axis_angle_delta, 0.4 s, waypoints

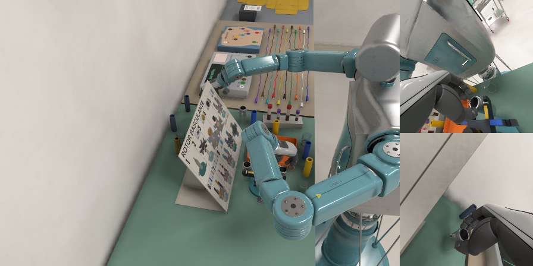R 682 -253 81, 3 -1 -100, 98 -22 3, 29, tips 15 24 125, 24 67 126, 7 68 126. L 338 111 135, 1 -13 -99, 86 51 -6, 29, tips 15 -24 124, 25 -70 126, 6 -67 125. Base. Camera 376 916 1020, 22 -70 -68, -97 -25 -6

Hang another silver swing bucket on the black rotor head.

right position: 0.0 0.0 -0.1; gripper: 1.2; thumb: 0.2 1.7 -0.4; index: -0.1 -0.6 -0.2; middle: 0.0 -0.6 -0.2
left position: -0.3 4.1 1.6; rotation: -0.21 0.90 -0.39 0.1; gripper: 3.6; thumb: 0.0 0.3 0.0; index: -0.1 -0.3 0.0; middle: 0.1 -0.6 0.0
